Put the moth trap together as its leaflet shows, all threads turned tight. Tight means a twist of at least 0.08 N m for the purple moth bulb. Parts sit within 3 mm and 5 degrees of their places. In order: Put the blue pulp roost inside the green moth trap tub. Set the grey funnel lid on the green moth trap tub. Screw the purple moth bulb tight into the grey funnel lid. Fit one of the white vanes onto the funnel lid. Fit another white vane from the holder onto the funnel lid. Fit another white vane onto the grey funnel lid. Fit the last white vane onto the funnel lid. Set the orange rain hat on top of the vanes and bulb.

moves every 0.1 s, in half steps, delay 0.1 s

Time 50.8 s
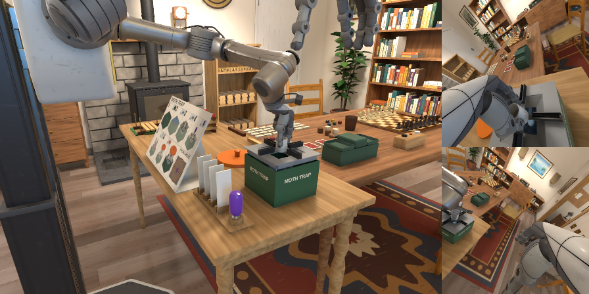C520 R542500369499600500590501544104t509490633i525612635m507613635r489613631e447417323 L550577471499600502449501414027t515471634i526430635m507427635r489454560e484500513

L496518502t500471490
L496518500t500471490
L496520500t500471490
L496526500t500471490
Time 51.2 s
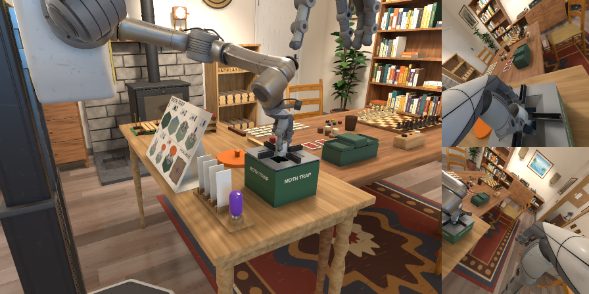C520 R541500369499600500590500544104t509490633i525612635m507613635r489613631e447417323 L550581472499600502449501414027t515471634i526430635m507427635r489454560e484503512

L496522500t500471490m499516494e495522490
Lt500471490i498513496
L496514500500500500500t500471490
Lt500471490
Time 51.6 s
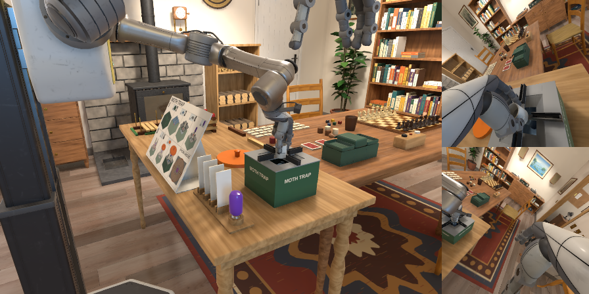C520 R541500370499600500590500544104t509490633i525612635m507613635r489613631e448417323 L550582472499600502449501414026t515471634i526431635m506427634r489454560e483505512

Lt503470489i498514495m500514495
L496508502t501485496i499507498m500507498
L496500502t500501500i500500501m500501500
L496498502500498500500i500499500m500499500
L496498502
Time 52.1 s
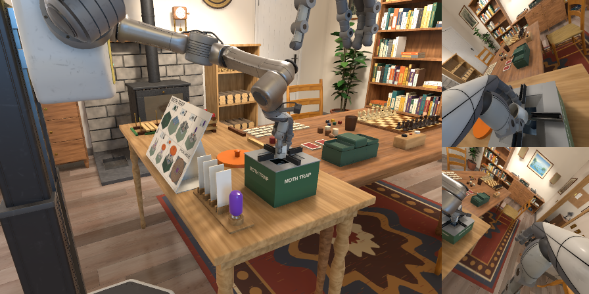C520 R542500369499600500590501544104t509490633i525612635m507613635r489613631e448417323 L550582472499600502449501414029t515473634i526430636m506427635r489454560e483504512

L496498502500500500500t500499500i500499500m500499500
Lt500500499i500498500m500499500
L496490502t499504500i499494500m500495500r500500501
L496476502t499507500i499488500m500491501r500502505
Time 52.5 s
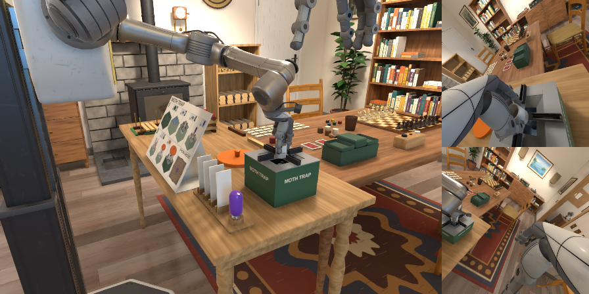C520 R542500369499600500590501544104t509490633i525612635m507613635r489613631e447417323 L550582472499600502449501414032t514475634i526428635m506425635r489454560e483504512

L496460500t499508500i500490500r500501506
L496450500t499504500m500496500r500501506
L498450500t500501500i500499500m501500500r500501506
L498460500t500499500m500501500r500501505
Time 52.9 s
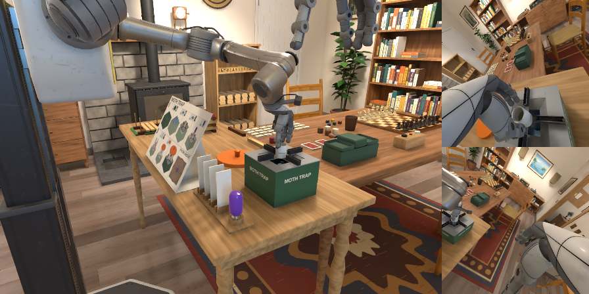C520 R542500370499600500590501544104t509490633i525612635m507613635r489613631e447417323 L550574472499600502449502414049t513482634i526418635m506417635r489455567e484499514

L496474500
hold
L498496502
L498498502
